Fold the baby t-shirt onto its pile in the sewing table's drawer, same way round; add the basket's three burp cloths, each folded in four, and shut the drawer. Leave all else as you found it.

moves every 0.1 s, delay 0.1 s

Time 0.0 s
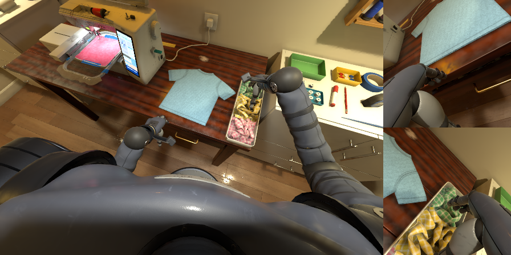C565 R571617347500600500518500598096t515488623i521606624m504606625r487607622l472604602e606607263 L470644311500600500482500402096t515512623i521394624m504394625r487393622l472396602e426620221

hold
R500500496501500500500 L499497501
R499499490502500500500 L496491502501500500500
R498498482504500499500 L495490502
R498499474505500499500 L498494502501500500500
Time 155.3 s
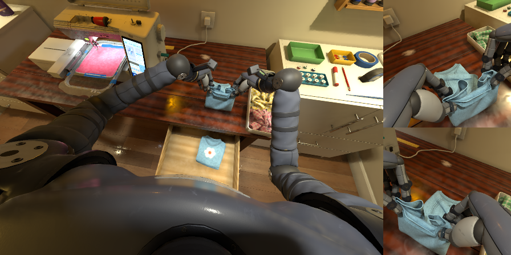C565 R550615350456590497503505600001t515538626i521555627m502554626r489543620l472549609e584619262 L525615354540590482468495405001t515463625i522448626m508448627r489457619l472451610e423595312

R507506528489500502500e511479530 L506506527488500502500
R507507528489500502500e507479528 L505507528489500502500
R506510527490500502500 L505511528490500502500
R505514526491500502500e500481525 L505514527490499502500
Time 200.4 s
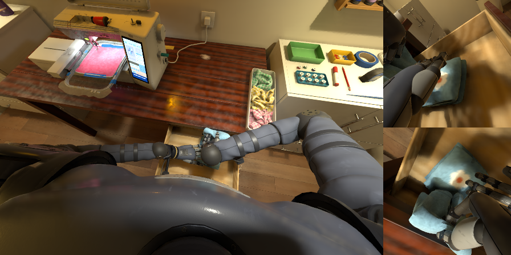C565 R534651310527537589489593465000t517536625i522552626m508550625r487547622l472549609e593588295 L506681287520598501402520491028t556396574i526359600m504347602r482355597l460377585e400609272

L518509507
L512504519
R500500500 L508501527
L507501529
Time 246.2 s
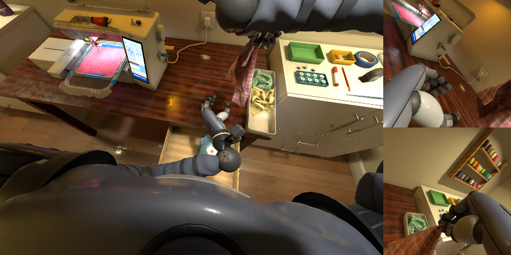C565 R552562353529592526568461562000t515549623i523556627m504545624r488547621l473549609e597519300 L531601326546520587588501453040t515480624i521426625m504425625r488425622l473423609e461628258

R502501500500511500500e485484500 L505496500502497498500e508498510
R502500500500509500500e488488500 L504497500501498499500e506498510
R502500499500507500500 L503498500501498499500e505498510
R501500499500505500500e494494500 L503498501e504498510
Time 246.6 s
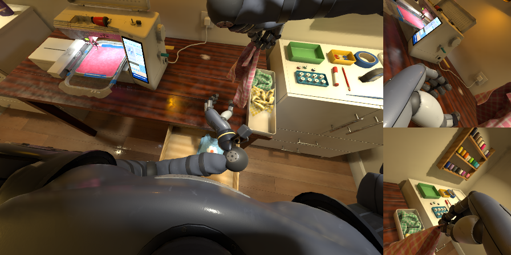C565 R553563353533592521577461550000t515549623i523556627m504545624r488547621l473549609e591512300 L533600326542516589591500457040t515480624i521426625m504425625r488425622l473423609e465627263

R501500500 Le502498506
hold
hold
hold
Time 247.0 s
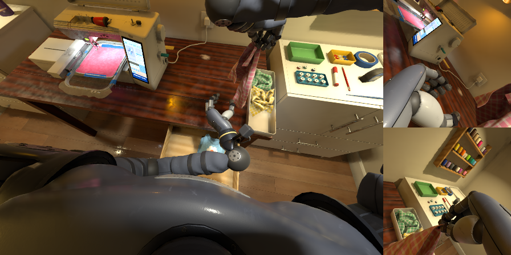C565 R553563353533592520579461547000t515549623i523556627m504545624r488547621l473549609e589510300 L534599326541515590591500458040t515480624i521426625m504425625r488425622l473423609e466626266

hold
hold
hold
hold
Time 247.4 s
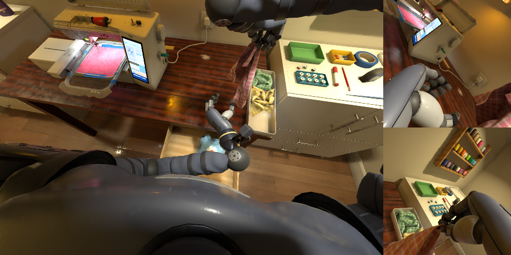C565 R553563353533592520579461548000t515549623i523556627m504545624r488547621l473549609e589510300 L534599326541515590591500458040t515480624i521426625m504425625r488425622l473423609e466626266

hold
hold
Le499498515
Le497494528
Le498492531
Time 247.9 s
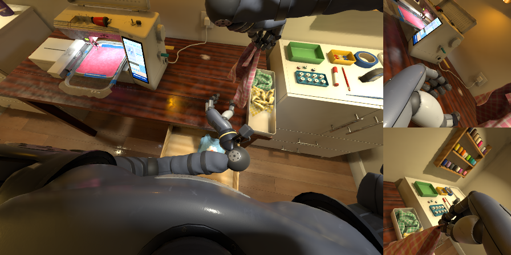C565 R553563353533592520579461548000t515549623i523556627m504545624r488547621l473549609e589510300 L534599326541515590591500458040t515480624i521426625m504425625r488425622l473423609e465626268

Li500501500m500501500r500501500e499491529
L501499501500499500500t500497500i500502500r500502500l500502500e502491524
L504497502501499500500t501490498i500505499m500503499e505493516
L506495503t500496500i500502500m500501500e508495510
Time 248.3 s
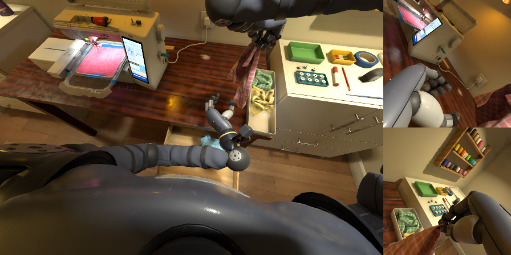C565 R553563353533592520579461548000t515549623i523556627m504545624r488547621l473549609e589510300 L534599327541515590591500459039t515480624i521427625m504426625r488426622l473423609e465622280

L508494505501499499500t500491498i500505499m500503499e510495506
L511493508502498499500t499505501i500498500m500500501
L512491511502498499500e515492509
L511492514502498499500i500497501e513489516
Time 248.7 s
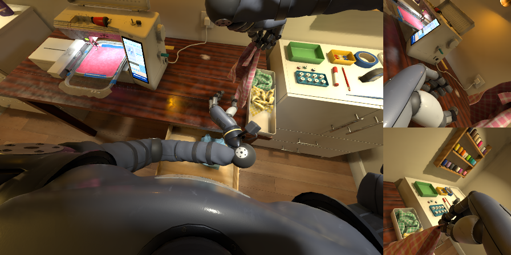C565 R553563353533592520579461548000t515549623i523556627m504545624r488547621l473549609e589510300 L537597329539513591592500461028t515472623i521431625m504429625r488427621l472425609e469620284

L508494517e509489516
L505495519501499500500e505492511
L504496519e503494508
L503497518e502494509
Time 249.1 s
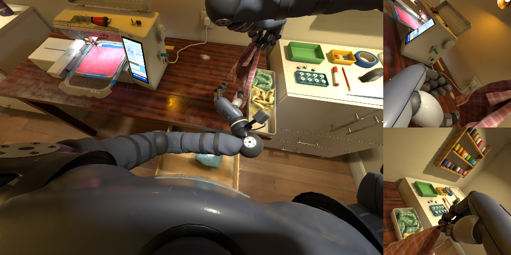C565 R553563353533592520579461548000t515549623i523556627m504545624r488547621l473549609e589510300 L541594336537510592593500463036t515479624i521428626m504428626r488427621l472425609e473615290

L503499515e501494510
L502499512e500493511
L501499509e500493510
L500500505e500495507
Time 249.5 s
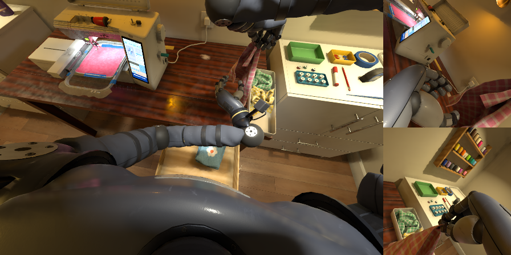C565 R553563353533592520579461548000t515549623i523556627m504545624r488547621l473549609e589510300 L542593343537510592593500463036t515479624i521428626m504428626r488427621l472425609e474612294

L500500501
hold
hold
hold
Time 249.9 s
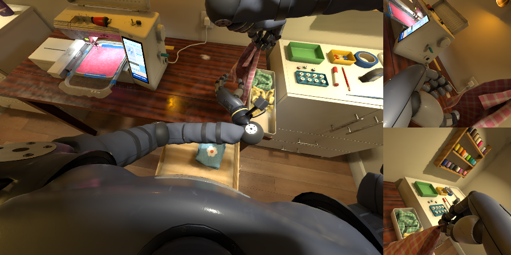C565 R553563353533592520579461548000t515549623i523556627m504545624r488547621l473549609e589510300 L542593345537510592593500463036t515479624i521428626m504428626r488427621l472425609e474611296

L500500500
hold
Lt500495501i500506500m500506500r500505500l500505500
hold
Lt500495500i500506500m500506500r500505500l500505500
Lt500494500i500506500m500506500r500505500l500505500
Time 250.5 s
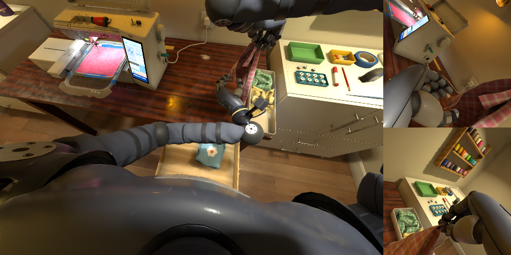C565 R553563353533592520579461548000t515549623i523556627m504545624r488547621l473549609e589510300 L542593345537510592593500463027t515475625i521433626m504433626r488431621l472429609e474611296

Lt500494500i500506500m500506500r500505500l500505500
Lt500495500i500506500m500506500r500505500l500505500
Lt500494500i500506500m500506500r500505500l500505500
Lt500494500i500506500m500506500r500505500l500505500
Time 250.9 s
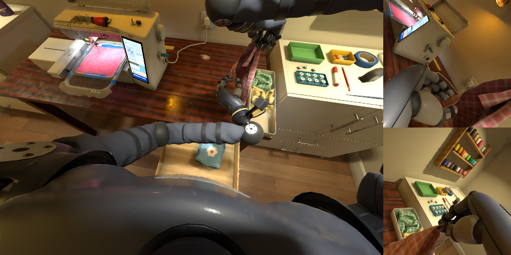C565 R553563353533592520579461548000t515549623i523556627m504545624r488547621l473549609e589510300 L543593345537510592593500463013t515468625i521440626m504440626r488438622l472435609e474611296

Lt500494500i500506500m500506500r500505500l500506500
Lt500494499i500507499m500506499r500505500l500506500
Lt500494499i500507499m500506499r500505500l500506500
Lt500495500i500506499m500506500r500505500l501506500
